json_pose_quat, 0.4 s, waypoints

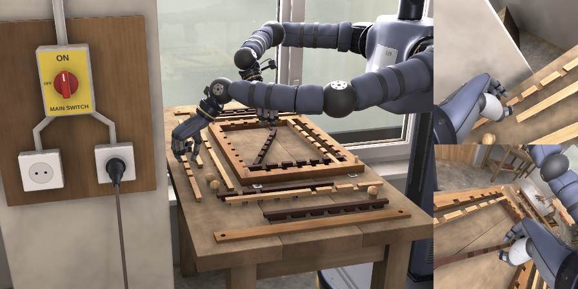R 490 -22 81, 3 1 -100, -38 93 0, 11, tips 15 28 124, 15 65 126, 6 44 74, -10 40 66, -21 39 60. L 768 93 44, 0 0 -100, -100 0 0, 11, tips 15 -29 124, 15 -65 125, 7 -43 74, -10 -40 66, -21 -39 60. Base. Camera 932 1355 587, -18 -91 -37, -98 20 -2
{"right": {"position": [0.490, -0.022, 0.081], "rotation": [0.013, -0.192, 0.981, 0.002], "gripper": 0.011, "thumb": [0.015, 0.028, 0.124], "index": [0.015, 0.065, 0.126], "middle": [0.006, 0.044, 0.074], "ring": [-0.010, 0.040, 0.066], "little": [-0.021, 0.039, 0.060]}, "left": {"position": [0.768, 0.093, 0.044], "rotation": [0.001, 0.708, -0.707, 0.000], "gripper": 0.011, "thumb": [0.015, -0.029, 0.124], "index": [0.015, -0.065, 0.125], "middle": [0.007, -0.043, 0.074], "ring": [-0.010, -0.040, 0.066], "little": [-0.021, -0.039, 0.060]}, "base": [0.000, 0.000, 0.000]}

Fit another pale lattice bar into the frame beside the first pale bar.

{"right": {"position": [0.490, -0.022, 0.079], "rotation": [0.004, -0.413, 0.911, 0.001], "ring": [-0.010, 0.040, 0.065], "little": [-0.021, 0.039, 0.059]}, "left": {"position": [0.768, 0.094, 0.044], "rotation": [0.000, 0.712, -0.702, -0.002], "middle": [0.007, -0.043, 0.073], "ring": [-0.010, -0.040, 0.065]}, "base": [0.000, 0.000, -0.001]}
